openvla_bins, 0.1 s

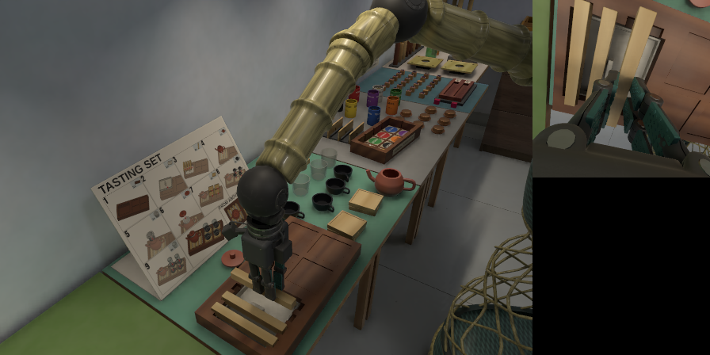R 4 214 791, 5 83 56, 58 -48 66, 18. Camera 1460, -4 -83 -56

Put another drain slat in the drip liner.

128 131 129 128 128 128 28
